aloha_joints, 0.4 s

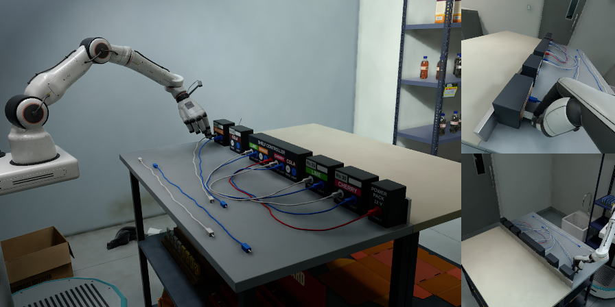R joints -10 50 70 -66 78 122, 802 -37 45, 37 -6 -93, -26 -96 -5, 0, tips 19 58 176, 23 78 179, 9 63 90, -15 60 80, -31 59 73. Torso joints 527. Base. Camera -208 -1604 492, 56 78 -28, 80 -60 -4
[-0.166, 0.870, 1.220, -1.159, 1.356, 2.127, 0.00, 0.019, 0.058, 0.176, 0.023, 0.078, 0.179, 0.009, 0.063, 0.090, -0.015, 0.060, 0.080, -0.031, 0.059, 0.073, 0.527, 0.000, 0.000, 0.000]

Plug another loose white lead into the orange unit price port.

[-0.161, 0.886, 1.186, -1.162, 1.350, 2.116, 0.00, 0.023, 0.077, 0.169, 0.027, 0.054, 0.170, 0.009, 0.064, 0.089, -0.015, 0.061, 0.079, -0.031, 0.059, 0.072, 0.528, 0.000, 0.000, 0.000]
